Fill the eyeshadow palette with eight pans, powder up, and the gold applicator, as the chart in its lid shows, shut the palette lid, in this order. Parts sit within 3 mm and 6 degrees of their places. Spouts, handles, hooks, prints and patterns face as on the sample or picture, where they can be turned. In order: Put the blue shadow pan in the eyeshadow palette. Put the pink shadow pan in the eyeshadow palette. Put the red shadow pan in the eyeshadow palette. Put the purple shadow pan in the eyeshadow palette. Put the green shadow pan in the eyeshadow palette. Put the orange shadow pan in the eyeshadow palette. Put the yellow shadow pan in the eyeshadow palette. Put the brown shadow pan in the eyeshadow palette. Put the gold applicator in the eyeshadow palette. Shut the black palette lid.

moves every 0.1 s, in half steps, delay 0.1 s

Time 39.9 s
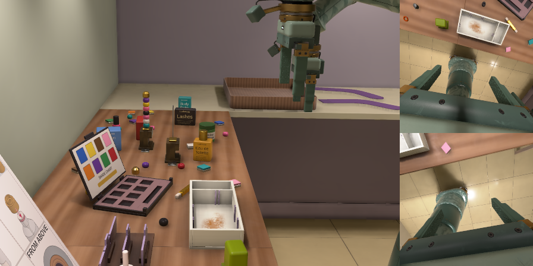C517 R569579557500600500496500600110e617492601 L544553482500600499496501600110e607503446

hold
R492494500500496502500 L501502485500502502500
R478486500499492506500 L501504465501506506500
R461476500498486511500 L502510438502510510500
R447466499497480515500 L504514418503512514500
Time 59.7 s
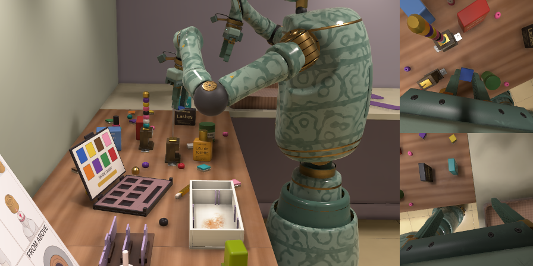C517 R526575743474597498490500600110e586553791 L483599626487598511563499578028e509575558

L458500397500488500500e546496441
L460500397498488501500e545494448
L463500397498488501500e543492454
L465500396498488501500e542492459
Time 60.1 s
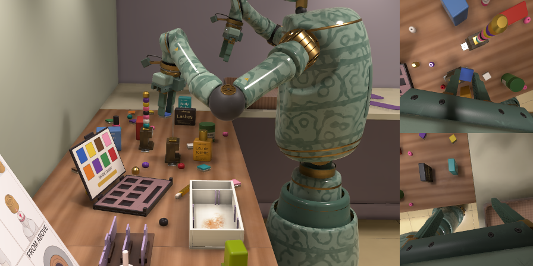C517 R526575743474597498490500600110e586553791 L473599604486599510556499583028e519575545

L466500395498488501500e539490463
L470500394498488501500e537490467
L470500394498488501500e533490473
L472498393498488501500e527490479
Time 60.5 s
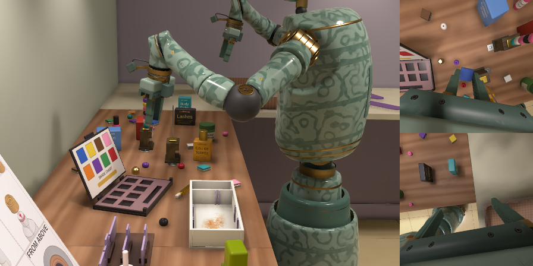C517 R526575743474597498490500600110e586553791 L466599581485598509549499587028e528573537

L473498392500488500500e523492483
L474500393500488500500e515496490
L472500393498488501500e506496494
L473500394498488501500e500500500
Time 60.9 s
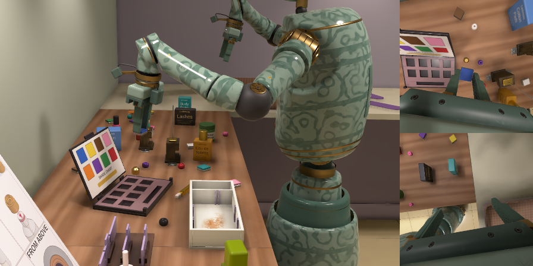C517 R526575743474597498490500600110e586553791 L460599558485598508541499591028e533571533

L472500393498488501500e489500506
L472500393498488501500e480500513
L472502397498488501500
L475512407498488501500
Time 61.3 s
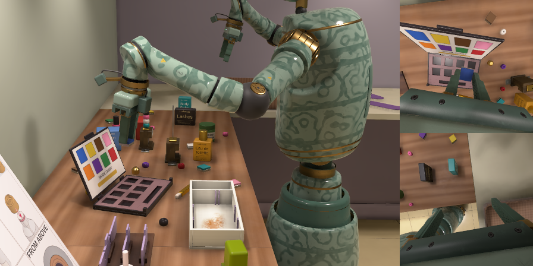C517 R526575743474597498491500600110e586553791 L454599534484598507533499594028e531571534

L478524421496488502500
L485534447
L491540466
L494544480
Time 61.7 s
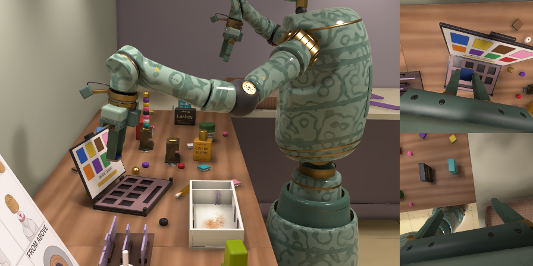C517 R526575743474597498490500600110e586553791 L450604517483598505526499597028e525570538

L496548488
L498548496
L500548500
L500544500500498500500
